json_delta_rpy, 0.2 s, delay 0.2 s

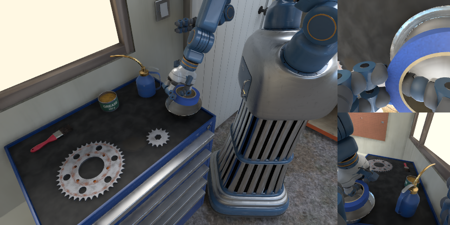R 413 -51 247, 69 72 -7, 72 -68 12, 115, tips 0 -72 116, 15 70 117, -15 70 117. L 480 166 102, 41 20 -89, -80 -40 -46, 11, tips 0 18 108, 15 -15 108, -15 -15 107. Camera 453 798 618, 7 -72 -70, -100 -4 -5

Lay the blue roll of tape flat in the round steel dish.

{"left": {"position": {"x": 0.2, "y": -0.2, "z": -14.8}, "grip": 0.00}}
